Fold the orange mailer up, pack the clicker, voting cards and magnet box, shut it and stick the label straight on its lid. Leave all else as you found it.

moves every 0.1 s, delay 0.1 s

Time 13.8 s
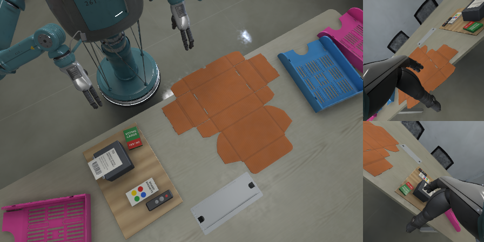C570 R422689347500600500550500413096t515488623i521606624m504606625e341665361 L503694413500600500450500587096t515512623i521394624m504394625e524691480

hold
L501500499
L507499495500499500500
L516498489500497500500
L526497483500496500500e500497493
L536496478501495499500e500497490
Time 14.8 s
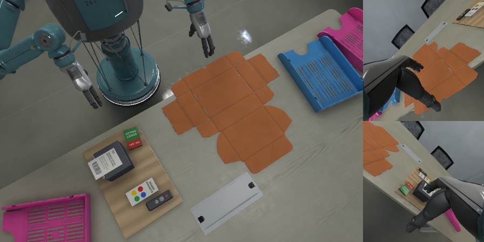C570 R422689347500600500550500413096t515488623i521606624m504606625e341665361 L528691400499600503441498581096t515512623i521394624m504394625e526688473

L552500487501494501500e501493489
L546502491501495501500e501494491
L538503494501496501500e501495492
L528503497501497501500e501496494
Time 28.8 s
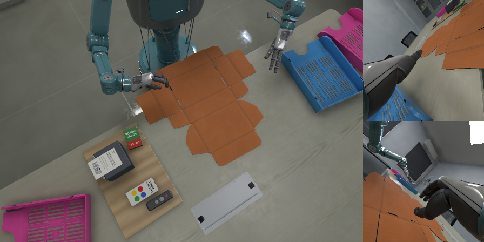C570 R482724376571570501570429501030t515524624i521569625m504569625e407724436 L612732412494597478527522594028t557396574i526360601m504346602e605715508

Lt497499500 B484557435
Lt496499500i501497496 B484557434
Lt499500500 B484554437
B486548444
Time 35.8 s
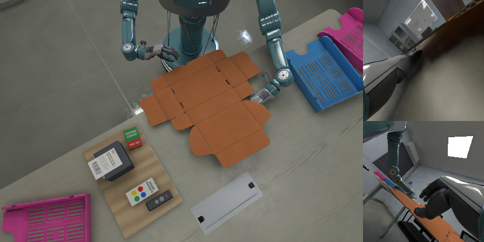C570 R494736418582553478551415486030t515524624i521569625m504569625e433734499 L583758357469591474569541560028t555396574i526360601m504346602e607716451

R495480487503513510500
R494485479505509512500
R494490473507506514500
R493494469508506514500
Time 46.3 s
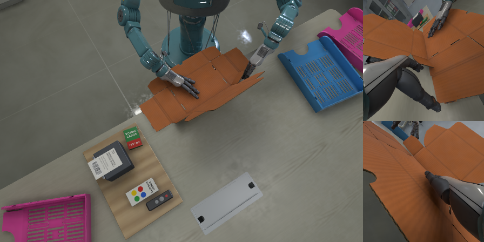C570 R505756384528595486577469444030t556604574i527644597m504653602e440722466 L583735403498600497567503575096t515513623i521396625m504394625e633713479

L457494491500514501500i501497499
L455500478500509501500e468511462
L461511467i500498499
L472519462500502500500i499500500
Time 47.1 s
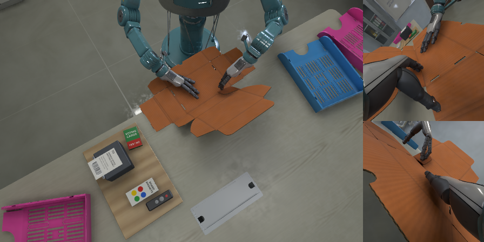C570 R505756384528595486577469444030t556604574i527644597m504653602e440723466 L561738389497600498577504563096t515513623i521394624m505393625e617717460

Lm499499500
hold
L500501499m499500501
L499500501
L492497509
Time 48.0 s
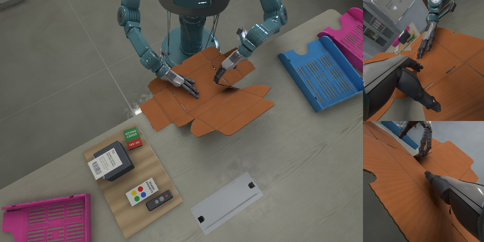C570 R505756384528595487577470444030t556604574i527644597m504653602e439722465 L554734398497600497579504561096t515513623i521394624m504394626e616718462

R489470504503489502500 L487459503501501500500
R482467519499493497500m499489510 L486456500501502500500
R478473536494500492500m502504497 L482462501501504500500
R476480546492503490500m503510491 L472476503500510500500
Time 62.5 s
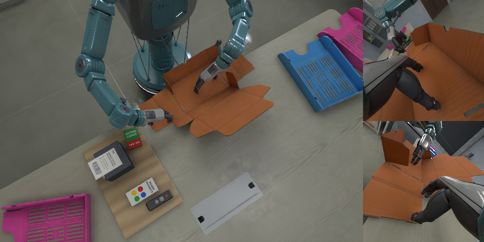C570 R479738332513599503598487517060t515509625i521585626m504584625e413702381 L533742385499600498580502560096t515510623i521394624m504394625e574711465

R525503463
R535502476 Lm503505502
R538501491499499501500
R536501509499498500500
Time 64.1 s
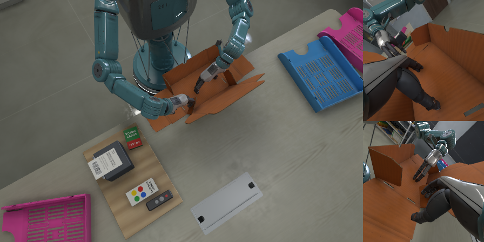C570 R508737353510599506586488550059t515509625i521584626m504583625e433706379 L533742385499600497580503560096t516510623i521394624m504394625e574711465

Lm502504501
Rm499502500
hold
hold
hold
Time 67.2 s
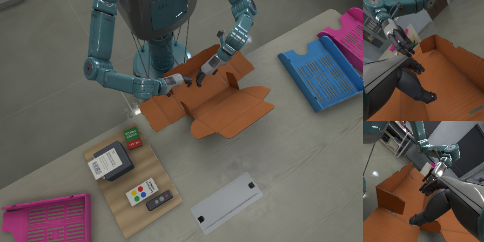C570 R501715367522597511585476547077t515501625i521593626m504593625e418706381 L533723385500600500580500560067t516491625i521410625m504409626e577702458

R519485504507506485500 L523476498507502506500t500492500i500512500m500512500
R520487505506507484500 L536490497511503509500t500492500i500512500m500512500
R520487504506507484500 L543499497513504511500t500502500i500501500m500501500e510475494
R519487504507507485500 L544501496512504511500t500489498i500508499m500504499e507471491
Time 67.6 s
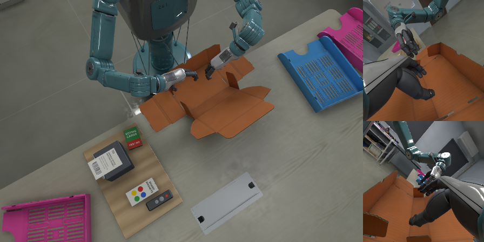C570 R509708369544588517581453535078t515500625i521593626m504593625e419712385 L544714385490599511582502557042t516482625i521425626m504423626e580692455

R516489504506506488500 L538501496510503509500t500499500i500503500m500504500
R513492503504505490500 L530502497509502507500t500496500i500504500
R511493503504504490500 L527502498508502506500t500497500i500502500m500501500
R508495502503503493500 L520502499505501504500t501485497i500510498m500504499
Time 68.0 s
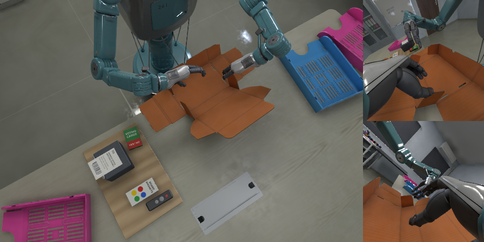C570 R517703371560577519574437524078t515500625i521593626m504593625e422717390 L559714385478594526584505554036t515478625i521428625m504427626e577681449

R504498501 Lt499500500i499500500m500502500
Lt499504500i500497500
Li500495501
L501500500501500500500
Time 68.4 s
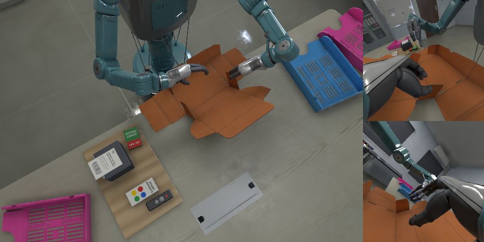C570 R518702371564574520571433521078t515500625i521593626m504593625e422718390 L563714385475592529584506554031t515476624i521430625m504428626e576678447

hold
hold
hold
hold
R499500501 L497512504499500499500t500498501i500504500m500504500
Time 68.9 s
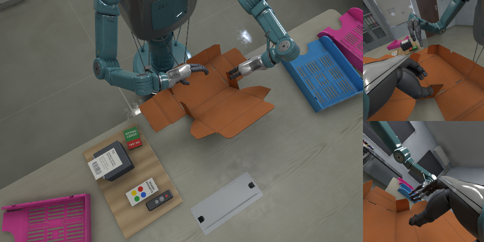C570 R518702371564574520571433522078t515500625i521593626m504593625e422718390 L563714385475592530584505554033t515477624i521429625m504428626e576677447

L494523508t500496501i500505500m500506500
R500500500 L493527509499500500500t500495500i500505500m500506500
L493525508499500500500t500494500i500505500m500506500
L493525509499500499500t500494500i500505500m500506500
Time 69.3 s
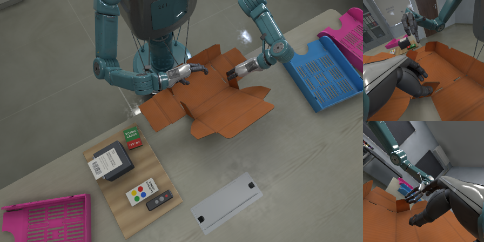C570 R518702371564574520571433522078t515500625i521593626m504593625e422718390 L561723388476593529584505553024t515473625i521434625m504435626e579689453

L494524509499500499500i500505500m500506500
L496515506t500495500i500506500m500506500
Lt500495500i500506500m500506500
L500500500t500494500i500506500m500506500
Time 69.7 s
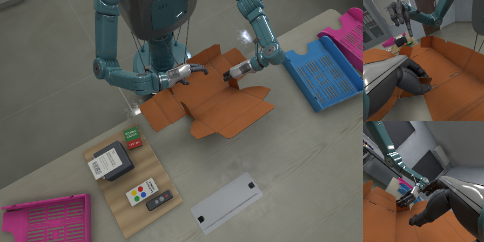C570 R518702371564574520571433522078t515500625i521593626m504593625e422718390 L558731390477593528585505553010t515467625i521441626m504442626e579694456

Lt500494500i500506500m500506500
Lt500494500i500506500
Lt500498499i500502499m500502499
Lt501487495i499508496m500505497
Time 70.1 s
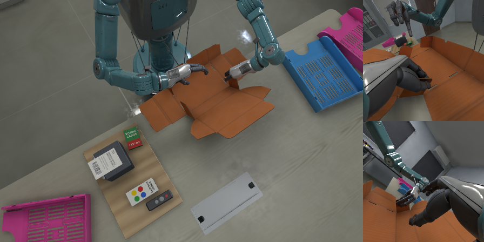C570 R518702371564574520571433522078t515500625i521593626m504593625e422718390 L558731390477593528585505553000t515462625i521447626m504447627e579694456

L500501500499499499500t503476489i499515492m501509494
L496504501496497494500t504469485i499518490m501511494
L492506504492495489500
L490507505491492486500m500512494
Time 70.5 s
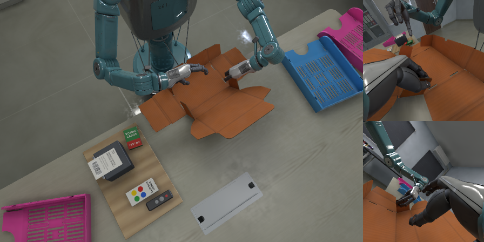C570 R518702371564574520571433522078t515500625i521593626m504593625e422718391 L557731391482596523583502555000t515460624i521448625m505448625e582698461

L490508503492490486500i500519491
L491508502492489487500e509510518
L491508502492489487500
L491508502492489487500
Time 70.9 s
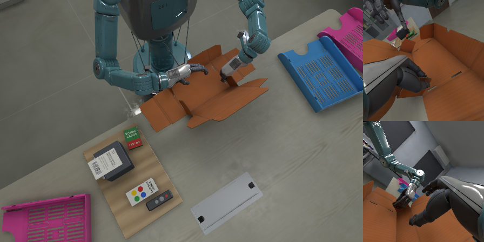C570 R518702371564574520571433522078t515500625i521593626m504593625e422718391 L554734391500600509574494567000t514460624i519448625m502448625e585703469

L491508501491490488500
L492508501490490489500
L493509501489489489500
L493509501489489490500
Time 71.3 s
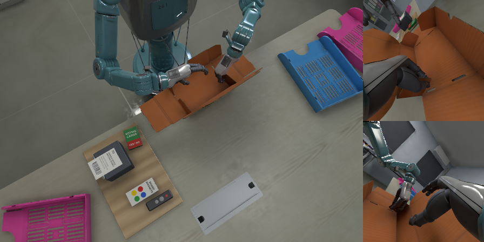C570 R518702371564574520571433522078t515500625i521593626m504593625e422718390 L551737391518598497561492579000t514460624i519448625m502448625e585708474

L493509500489490490500
L493509500489490490500
L493509500489490490500
L495510500492493493500
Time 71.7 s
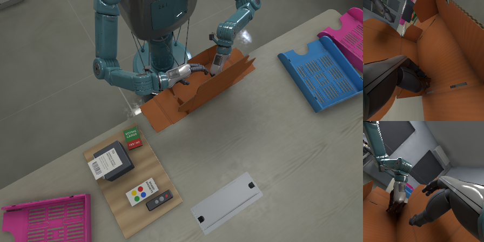C570 R518702371564574520571433522078t515500625i521593626m504593625e422718390 L548740391534593485547497588000t514460624i519448625m502448625e582714477

R502500498 L497511500496496496500
R510500487 L499510501
R518501475
R520501471
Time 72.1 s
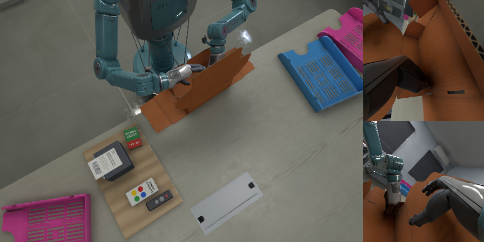C570 R521702368564574520571433522078t515500625i521593626m504593625e427716388 L548741390540589480542501591000t514461624i519449625m502449625e580715478

R517501475
R505501494
R490500513
R477500526
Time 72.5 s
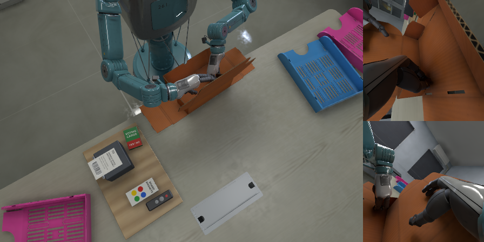C570 R525702362564574520571433522077t515500625i521593626m504593625e430715387 L548741390540589480542501591000t513461624i519449625m502449625e580716478

R469501528m500501500
R460503514
R454504497501501500500
R450505487
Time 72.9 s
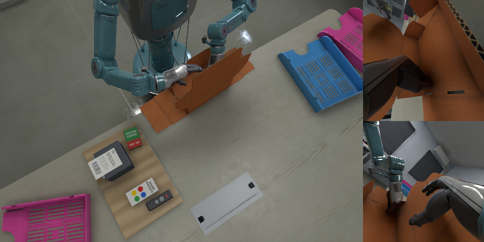C570 R510703370564574519571433521078t515500625i521593626m504594625e414718393 L548741390540589480542502591000t514461624i519449625m502449625e580716478

R449505484500501500500
R450506483500501500500
R451510483500501500500
R455519485500501499500
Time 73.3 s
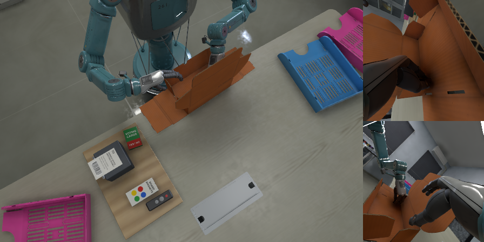C570 R488705364565574517572433520078t515500625i521593626m504594625e401716398 L548741390540589480542502591000t514461624i519449625m502449625e580716478

R458528486501502498500
R460534487501502498500
R462537489501501498500
R463538489501501498500
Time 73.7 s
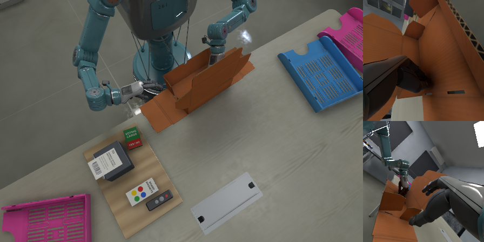C570 R471717358568572516570431517078t515500625i521593626m504594625e396718406 L548741390540589480542502591000t514461624i519449625m502449625e580716478

R462539489501502498500e493500508
R462539489501502498500
R463538489500502498500
R464537489500502498500
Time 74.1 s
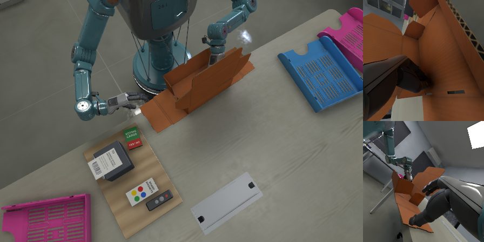C570 R454733354571569515567427514078t515500625i521593626m504594625e394718408 L548741390540589480542502591000t514461624i519449625m502449625e580715478

R466538490501501498500
R477540493501500498500
R489541497500499498500
R502536502500498499500
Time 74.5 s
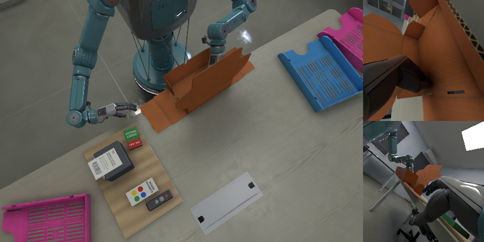C570 R442749350574565515564424513078t515500625i521593626m504594625e399717401 L548741390540589480542502591000t514461624i519449625m502449625e580715478

R512527507501497499500
R520516512
R523506515
R515500511
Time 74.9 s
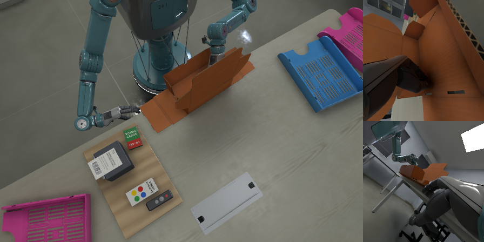C570 R448759355575564518562423514078t515500625i521593626m504594625e403721404 L548741390540589480542502591000t514461624i519449625m502449625e580715478

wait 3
Rm500499500
hold
R501501499
R501501498
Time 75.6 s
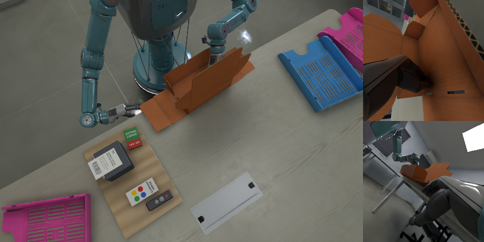C570 R450759356575564518562423514078t515500625i521593626m504593625e403722405 L548741390540589480542502591000t514461624i519449625m502449625e580715478

hold
hold
Rm500501500
R498501498
R487500490
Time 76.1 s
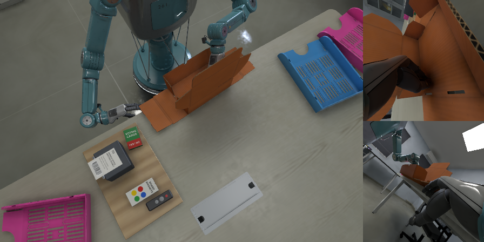C570 R450759356575564518562423514078t515500625i521593626m504593625e403722405 L548741390540589480542502591000t514461624i519449625m502449625e580715478

R476498481500499501500
R480484481500500502500
R491467486499502503500
R505458494499502504500e477501518
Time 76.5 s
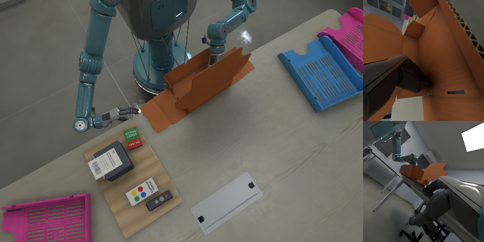C570 R443754349574565517564424514078t515500625i521593626m504593625e401716399 L548741390540589480542501591000t514461624i519449625m502449625e580715478

R519457501499500503500e480502519
R529458508500499503500
R533459510500498502500
R535460511499498502500
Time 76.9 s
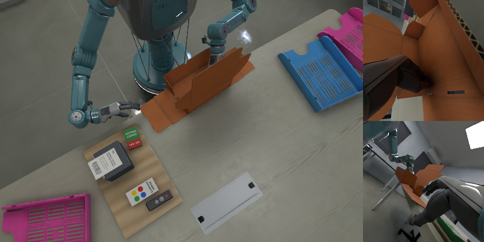C570 R451736351570570516568429516078t515500625i521593626m504594625e395717405 L548741390540589480542502591000t514461624i519449625m502449625e580716478

R536462511499498502500
R536462511500498503500
R536462511500498503500
R539468511500498502500
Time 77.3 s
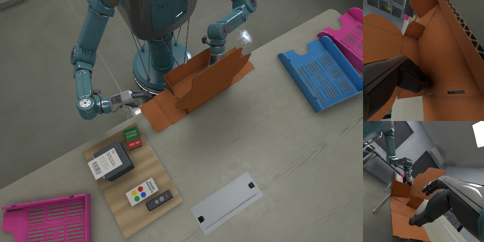C570 R467719356566573518571432519078t515500625i521593626m504594625e396716403 L547741390540589480542502591000t514461624i519449625m502449625e580716478

R543476511
R547483512500499499500
R550487512500498499500
R551490512
